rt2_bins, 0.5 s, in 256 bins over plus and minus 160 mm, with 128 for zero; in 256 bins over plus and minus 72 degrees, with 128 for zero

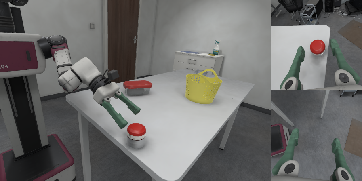R 550 -241 698, 26 63 -74, 85 -50 -13, 100. L 721 193 846, 77 28 -58, 35 -94 0, 78. Camera 1004 -80 1082, -65 67 -36, 70 71 7

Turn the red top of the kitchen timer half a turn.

0 128 128 128 128 128 128 0 150 139 100 128 128 128 56
